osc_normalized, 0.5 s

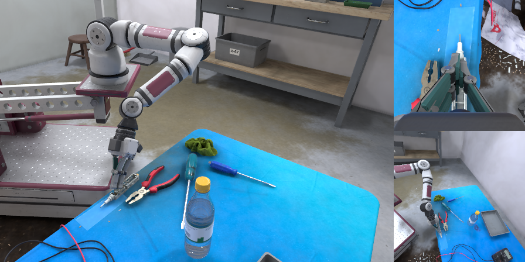R 504 -522 41, -12 -63 -77, -85 47 -25, 0. Camera 726 -1225 680, 3 85 -52, 100 0 6

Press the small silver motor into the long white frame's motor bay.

[0.098, 0.227, 0.343, 0.006, -0.006, -0.001, -0.16]
